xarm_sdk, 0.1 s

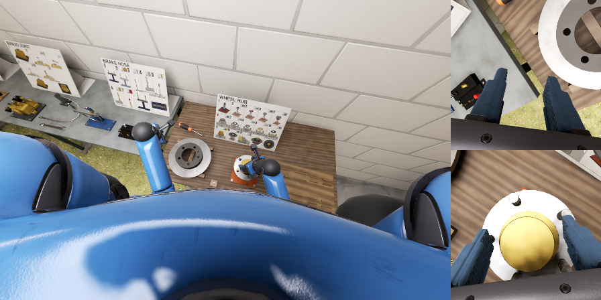R 355 -95 159, 38 26 -89, 58 -81 1, 83. L 425 350 246, 39 16 -91, -77 -48 -41, 44. Base. Camera 89 4 917, 40 3 -92, 8 -100 0
right.set_servo_cartesian([354.6, -95.2, 158.7, 179.5, -27.6, 35.9])
right.set_gripper_position(748)
left.set_servo_cartesian([425.4, 350.3, 246.5, -155.5, -4.0, -59.7])
left.set_gripper_position(401)
base.move(0.0, 0.0, 0.0)

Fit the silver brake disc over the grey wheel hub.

right.set_servo_cartesian([353.7, -95.2, 195.5, 178.2, -27.5, 38.4])
left.set_servo_cartesian([425.3, 350.4, 246.5, -155.5, -4.0, -59.7])
base.move(-0.1, 0.1, 0.0)
